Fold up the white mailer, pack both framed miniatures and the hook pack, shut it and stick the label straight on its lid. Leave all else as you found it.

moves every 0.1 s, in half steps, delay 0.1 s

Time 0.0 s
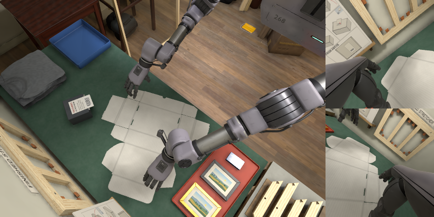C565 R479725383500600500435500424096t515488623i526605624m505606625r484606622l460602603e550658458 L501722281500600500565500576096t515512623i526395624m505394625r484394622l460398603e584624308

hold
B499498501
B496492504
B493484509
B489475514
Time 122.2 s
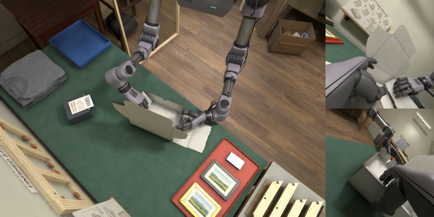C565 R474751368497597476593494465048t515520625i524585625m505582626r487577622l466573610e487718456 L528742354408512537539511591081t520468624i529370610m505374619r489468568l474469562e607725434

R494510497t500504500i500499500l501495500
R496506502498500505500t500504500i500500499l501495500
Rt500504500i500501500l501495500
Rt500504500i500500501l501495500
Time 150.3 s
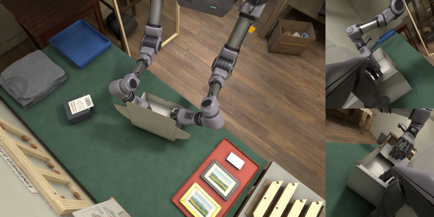C565 R480758366500600498593500464096t516492623i526602626m505606625r484606622l460602603e491712444 L531747351479597508590523464055t515488624i524418626m505418625r486418622l465418609e583712412

L501504502497500499500t500498500i500499500m500502500r500502500l500502500
L501510497489500497500t500495500m500501500r500505500l501504500
Rt499500500 L500514491479502495500m500500499l501504500
L500516487475502495500t500496500r500505500l501504500
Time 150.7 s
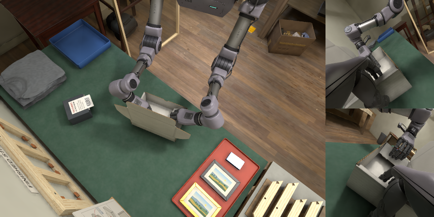C565 R480758366500600498593500464096t516492623i526602626m505606625r484606622l460602603e491712444 L531748349481598501591518462053t515485624i524417626m505418625r486422622l465421609e581713413

Rm500484503 L501516486474500494500t500496500i500499499r500505500l501504500
L502516487474500494500t500496500i500498500m500500501r500502500l501504500
L501516488472502494500t500496500i500498500m500500501r500500499l501504500
L501516486472502494500t500496500i500499500r500499500l501504500
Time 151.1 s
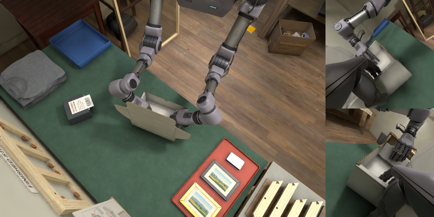C565 R480758366500600498593500464096t515492623i526602626m505606625r484606622l460602603e491712444 L531751345484597483591508458050t515480624i524413626m505417625r487423622l466426609e579714417

Rm500483502 L501516488477500494500t500496500i500499500l501505500
L499508494485500497500t500496500l501505500
L502504499t500496500l501505500
Lt500497500i500499500m500501500l501505500
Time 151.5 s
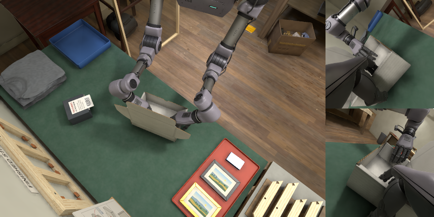C565 R480758366499600498593500463096t515492623i526602626m505606625r484606622l460602603e491712444 L531752343486595472590501457047t515476625i524411626m505416626r486422622l467432609e577715419

Ri500505499 Lt500497500l501505500
Lt500497500m500501500l501505500
Rt501500500 Lt500497500i500499500l500501500
Ri500501500 Lt500497500
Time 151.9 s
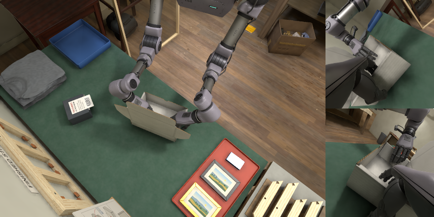C565 R480758366499600498593500463096t516492623i526606624m505606625r484606622l460602603e491712444 L531752343486595472590500457043t515471624i524410626m505416626r486422622l468435610e577715420

Rm500483503 Lt500497500
Lt500497500
L504504503t500497500
L505506502
Rt499500500 L507506501t500497500
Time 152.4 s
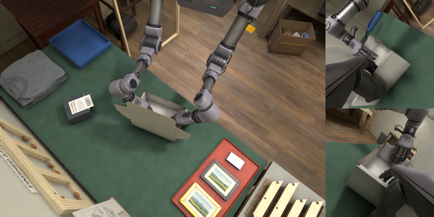C565 R480758366499600499593500464096t516492623i526606624m505606625r484606622l460602603e491712444 L531753343486595472590500457040t515468624i524410626m505416626r486422622l468435610e577715420

Rm500483504 L507506501t500497500l500501500
L509508500t500497500
L509508500t500497500
L510508502t500497500
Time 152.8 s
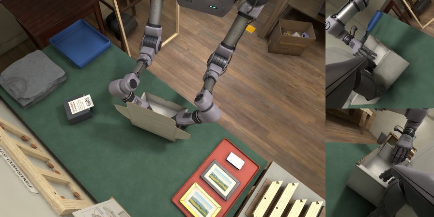C565 R480758366499600498593500464096t515492623i526606624m505607625r484606622l460602603e491712444 L532753342486595471590500457037t515465625i524410626m505416626r486422622l468434610e578715419

Rt500498500m500483503 L510508502t500497500
Rt500497499 L509508500t500497500
Rt500497499 L509506500504498503500t500497500l500502499
Rt500498499 L507504501507498510500t500497500
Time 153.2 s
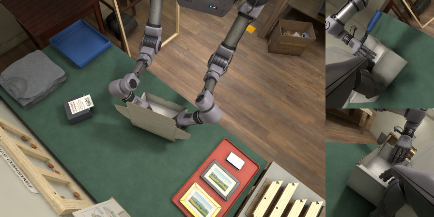C565 R480758366500600498593500464096t515490623i526606624m505607625r484606622l460602603e491712444 L533754342486595471590500457032t515461625i524410626m505417626r486422622l468432610e580715419

Rt500501500 L508504502510498515500t500497500l500502500
Rt500503500 L507502501511498517500t500491497i500505500m500504499r500497500l498488500
Rt501503501 L507500501511498517500t502479490i499512500m500507498
L507500501509500518500t504468482i499519499m500511498
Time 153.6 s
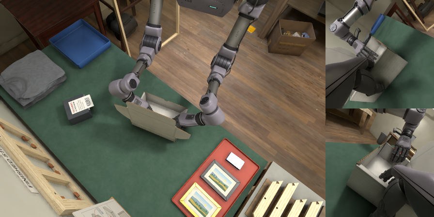C565 R480758366500600498593500464096t515491622i526606624m505607625r484606622l460602603e491712444 L533754342477594476590512458025t515456624i524413626m505417625r486420622l466424610e585716417

L504498503508500514500t505469481i499517498m500513497r500504499l500499500
L500496504505500509500t505470483i499517498m500515497r500507499l500502500
Rt500501500 Lt506471483i499517498
Lt506470483r500506499
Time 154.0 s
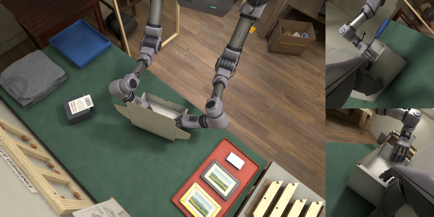C565 R480758366500600498593500464096t516492623i526606624m505606625r484606622l460602603e491712444 L534754342470593480589520459018t514452622i524418626m505419625r486421622l465421610e588716416

Lr500506499l500502500
Rm500484502 L497496504i499513498
L496496505498500496500r500503500
L496498505494500489500
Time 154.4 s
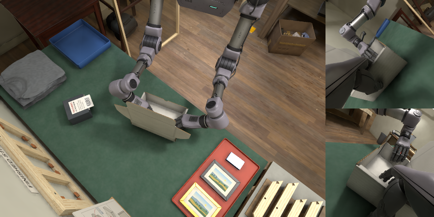C565 R480758366500600498593500464096t516492623i526606624m505606625r484606622l460602603e491712444 L534754341470593480589520458013t515450622i523422625m505422625r487423621l466423609e588716416

Rm500485503 L496498505492500486500t507469483i499513498m500512497r500506499l500502500
L497500504493500483500
Rm500485503 L500502504492500481500
L500504504492498481500
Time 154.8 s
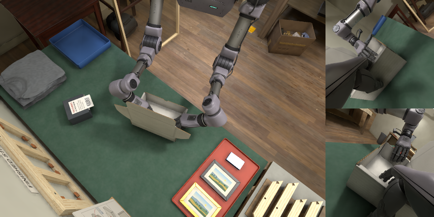C565 R480758366499600498593500463096t516492623i526606624m505606625r484606622l460602603e491712444 L534754341480595475590508457012t515449623i523421625m505423625r487424621l466424609e583716417

Rt499500500 L502506504496498493500
L504506503503500505500
L505504502507500512500
L505504502510498515500
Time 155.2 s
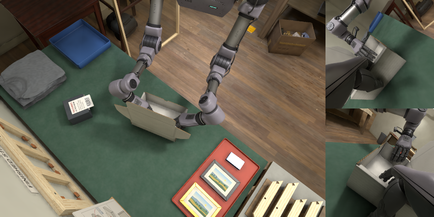C565 R480758366499600498593500464096t515492623i526606624m505606625r484606622l460602603e491712444 L534754341481595474590507457011t516449623i523422625m505423625r487425621l466424609e584716417

L504502503509498518500t505468482i499516497m500514497l500502500
L504500503509500518500
Rt500501500
L501496502503500505500t507469482i499511498r500505499
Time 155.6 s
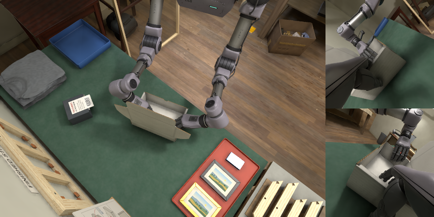C565 R480758366499600498593500463096t515492623i526606624m505606625r484606622l460602603e491712444 L535754341471593480589519458007t514447623i523426625m505426625r487425621l466424609e589716415

hold
Rt501500500
hold
Rm500485503 L501498502501500506500
L499498503491498509500
